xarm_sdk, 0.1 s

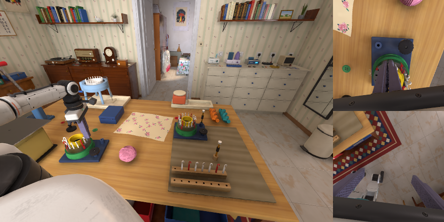R 433 -250 384, 0 0 -100, 0 -100 0, 128. L 201 720 108, 0 0 -100, -53 -85 0, 3. Base. Head 46 32. Camera 133 64 572, 59 61 -52, 72 -70 0
right.set_servo_cartesian([432.5, -250.4, 383.5, -179.9, 0.0, 0.0])
right.set_gripper_position(850)
left.set_servo_cartesian([200.5, 719.5, 108.0, 179.8, 0.1, -31.9])
left.set_gripper_position(19)
base.move(0.0, 0.0, 0.0)
head.move(45.7, 31.6)

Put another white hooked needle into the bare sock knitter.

right.set_servo_cartesian([432.6, -250.5, 383.3, -179.9, 0.0, 0.0])
left.set_servo_cartesian([200.5, 719.5, 102.0, 179.8, 0.1, -31.9])
left.set_gripper_position(0)
head.move(45.6, 31.7)
